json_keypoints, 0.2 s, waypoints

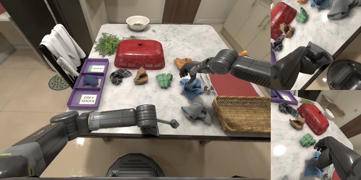R 513 -273 161, 0 0 -100, 94 34 0, 40, tips 15 20 124, 21 74 125, 4 74 125, -12 75 122, -28 77 109. L 282 -64 48, -30 8 -95, -92 24 31, 0, tips 16 -41 123, 22 -58 126, 5 -56 125, -13 -50 122, -28 -52 109. Base. Head 0 52. Camera 77 -2 644, 60 0 -80, 0 -100 0
{"right": {"points": [512.7, -272.7, 280.6, 484.7, -283.2, 160.6, 540.7, -262.9, 160.6], "thumb": [14.5, 19.5, 124.3], "index": [21.1, 73.8, 125.2], "middle": [3.9, 74.4, 125.1], "ring": [-12.3, 74.9, 121.8], "little": [-28.0, 76.9, 109.5]}, "left": {"points": [318.3, -72.7, 162.0, 272.7, -61.2, 51.1, 291.6, -66.0, 44.7], "thumb": [15.9, -41.4, 122.8], "index": [21.9, -57.6, 126.1], "middle": [4.5, -56.3, 125.1], "ring": [-12.9, -50.5, 121.8], "little": [-27.5, -52.3, 109.3]}, "base": [0.0, 0.0, 0.000], "head": [0.001, 0.906]}

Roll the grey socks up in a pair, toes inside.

{"right": {"points": [512.5, -272.6, 280.6, 484.4, -283.3, 160.6, 540.5, -262.9, 160.5], "thumb": [14.7, 19.9, 124.3], "index": [21.1, 73.9, 125.1], "middle": [3.9, 74.5, 125.1], "ring": [-12.3, 75.0, 121.7], "little": [-27.9, 76.3, 109.4]}, "left": {"points": [344.8, -77.7, 157.4, 284.0, -64.3, 54.3, 301.5, -68.1, 45.4], "thumb": [19.0, -68.4, 108.8], "index": [19.8, -36.6, 117.1], "middle": [4.8, -47.5, 120.8], "ring": [-12.9, -50.7, 121.8], "little": [-27.0, -52.9, 109.3]}, "base": [-0.2, 0.2, 0.000], "head": [-0.001, 0.904]}
